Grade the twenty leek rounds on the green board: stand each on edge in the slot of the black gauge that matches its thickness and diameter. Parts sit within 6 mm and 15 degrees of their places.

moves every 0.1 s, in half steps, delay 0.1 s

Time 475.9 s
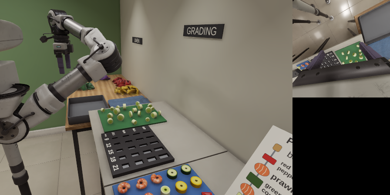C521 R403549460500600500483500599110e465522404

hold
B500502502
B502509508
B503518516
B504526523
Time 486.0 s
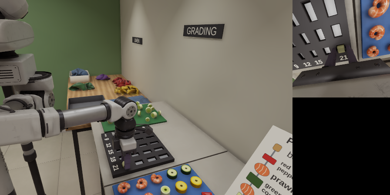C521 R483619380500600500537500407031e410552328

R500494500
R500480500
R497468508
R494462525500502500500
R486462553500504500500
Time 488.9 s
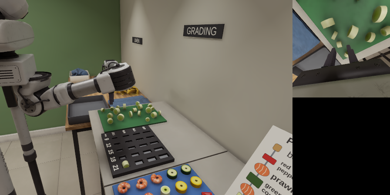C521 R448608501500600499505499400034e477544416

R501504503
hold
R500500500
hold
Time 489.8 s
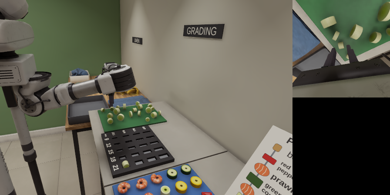C521 R448613502500600499504499400034e477545417

R500526500
R500516500500500500481
R500510500
R500506500
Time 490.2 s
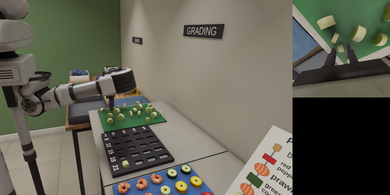C521 R448618502500600499504499400034e478548418

hold
hold
hold
R500486500
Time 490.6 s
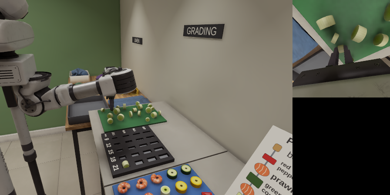C521 R448618502500600499504499400017e478548418

R501470498501500498497
R504458482501498498500
R511454460500496500500
R520458430500494500500
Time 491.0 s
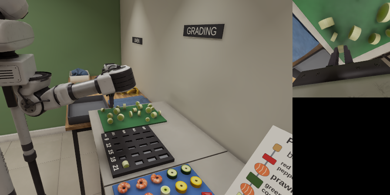C521 R449612499501600500505500400017e477545416

R527466408500492500500
R529476393499490502500e483504381
R530482392499490502500e476512376
R531488390500490500500e465514379
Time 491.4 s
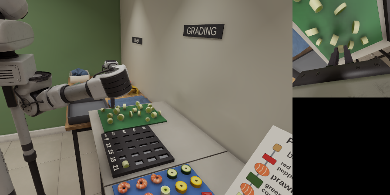C521 R454605480500600500511500401017e474543396

R531490390498490499500e457516381
R531494390498490499500
R530496392499492502500
R531498390499492502500
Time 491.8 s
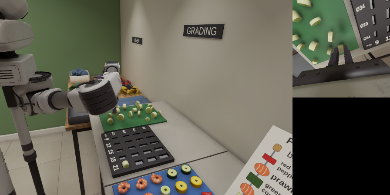C521 R461603457500600500518500402017e466547370

R531500390500490500500
R531502390498490499500
R530502392498490499500
R530504392498490499500
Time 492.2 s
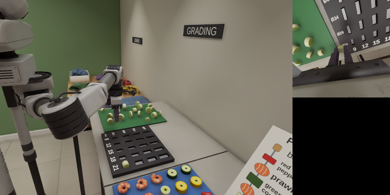C521 R467603434500600500525500403017e450553349

R530508392500490500500
R530510392499492502500e414516446
R532514393497492501500e414496456
R531520394498490499500e419504463
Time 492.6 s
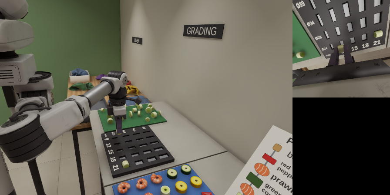C521 R473605411500600500531501405017e432559335

R528524399500490500500
R523528422500492500500
R516530449
R509526475
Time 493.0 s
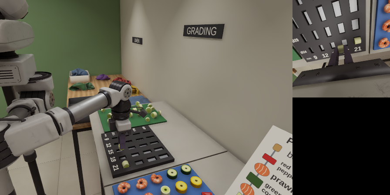C521 R478610393500600501537501407017e417562328

R503518492
R500508500
hold
hold
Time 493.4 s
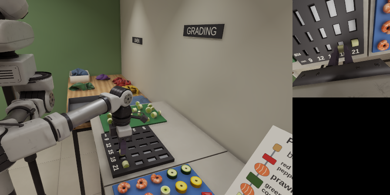C521 R479613391500600500537500407017e416564328

R500506500
R501514503
R501522503
R499526502
R500522500
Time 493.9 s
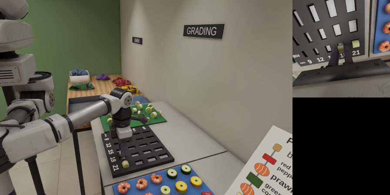C521 R479616391500600500537500407017e416565328

R500514500
R500508500
hold
hold
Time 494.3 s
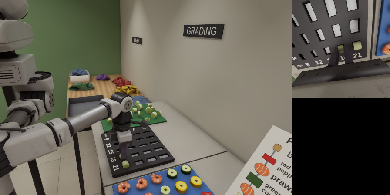C521 R479619391500600500537500407017e416567327

R500500500500500500511
hold
hold
hold
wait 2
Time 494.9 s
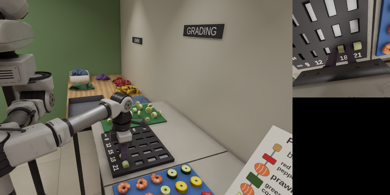C521 R479619391500600500537500407028e416567327

R500498500
R500486500
R499472502500498500500
R493464515500496500500
R486462534500494500500
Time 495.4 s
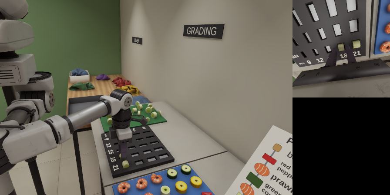C521 R478616391500600500538500407028e416565327

R473464561500490500500
R464468584500486500503
R457476598500484500500
R457482603500482500500e573480534
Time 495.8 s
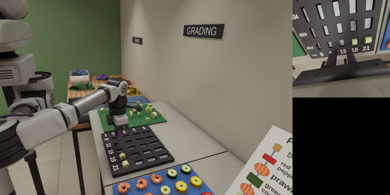C521 R473608405500600500545500411028e422560330

R457486603500482500500e581482544
R455490602499482502500
R455492602502484501500
R457492603502484501500
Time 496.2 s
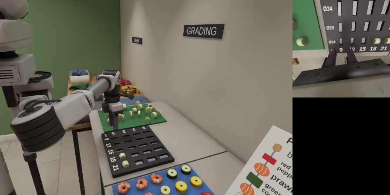C521 R464606427500600499556499417031e438555339

R458494601502482501500
R457496603500482500500
R457496603500482500500
R457498603502482501500e573480610
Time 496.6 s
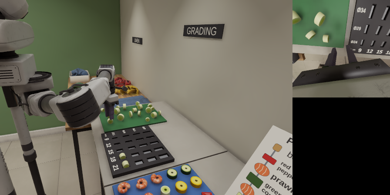C521 R455604448501600499566499425031e456549356

R455500602502482501500e566486617
R457500603502484501500e556486625
R457502603500484500500
R457506603502482501500
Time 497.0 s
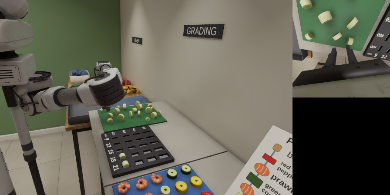C521 R446604470500600499575500433031e470545380

R456510600502482501500
R458512597502484501500
R467514579501488498500
R477516556501490498500
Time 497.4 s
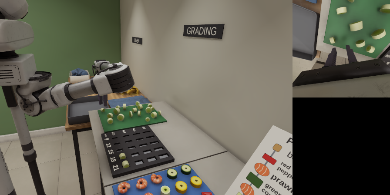C521 R437606490500600499582500443031e476542407

R486514529
R495512511
R501506503
hold
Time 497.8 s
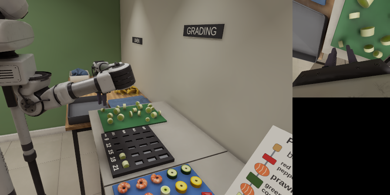C521 R435609496500600499584499446031e476543417

hold
R499512502
R499526502500498500500
R499534502
R502534501e507524504
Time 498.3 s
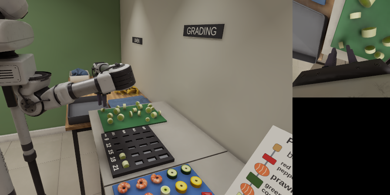C521 R435612496500600499584499446031e477544417

R500526500
R500516500500500500481
R500510500
hold
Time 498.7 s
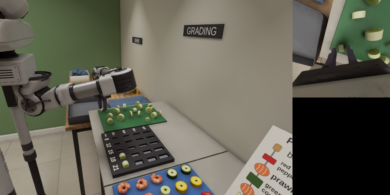C521 R435617496500600499585499447031e478548418

R500502500
hold
hold
R501488498
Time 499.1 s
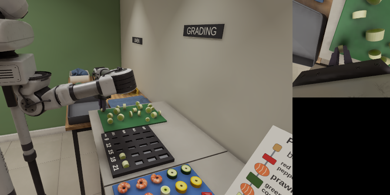C521 R435618496500600499585499447014e478548418

R504474493500502500497
R513460472500506500500
R521456447500510500500
R533460421500514500500
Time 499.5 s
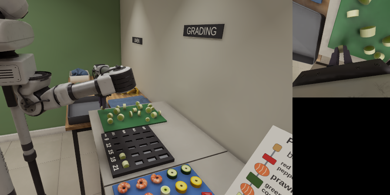C521 R436612493500600500583499444014e477546415

R540470407500516500500
R541478401499518502500
R544484400499520502500
R544488400500520500500
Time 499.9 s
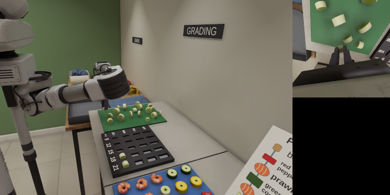C521 R444606473500600500576500435014e473543391

R544490400500520500500e447518377
R542492399498520499500e440522385
R542496399498518499500
R542498399498518499500
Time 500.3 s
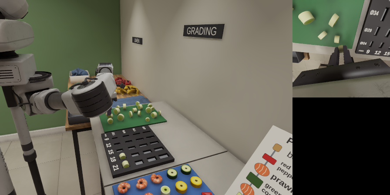C521 R453604452500600500565500424014e463546365

R543500397499520502500
R545502398500520500500
R544504400500520500500
R544508400498520499500
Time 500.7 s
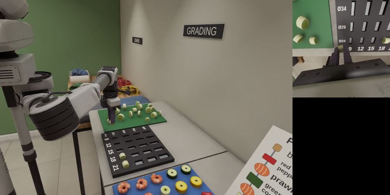C521 R462604431500600501554501416014e445552345

R544512400498520499500
R543518402498518499500
R540524410500516500500
R529530431500512500500
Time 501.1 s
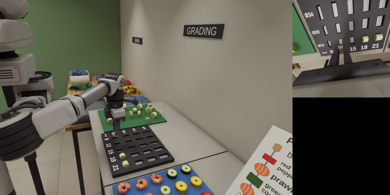C521 R471607410500600500542500409014e428557333

R518530457498508499500
R509524482498504499500
R504516493
R501508498
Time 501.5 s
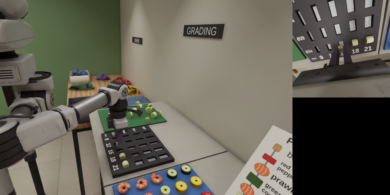C521 R474613402500600500538500407014e421561330

hold
hold
R500506500500502500500
R500514500
R500522500
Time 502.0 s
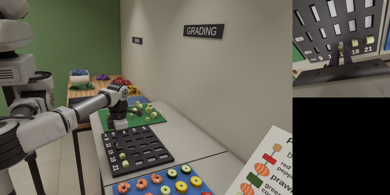C521 R474614402500600500537500407014e421561330

R500526500
R502522501
R502516501
R500508500
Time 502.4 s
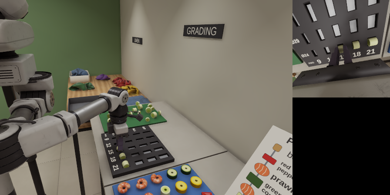C521 R474618402500600500537500407014e421564329

hold
hold
R500500500500500500511
hold
hold
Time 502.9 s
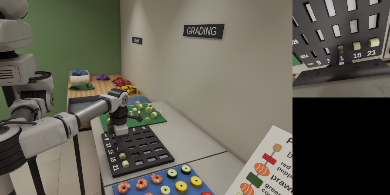C521 R474619402500600500537500407014e421564329

hold
R500494500
R500482500e502498501
R503468507
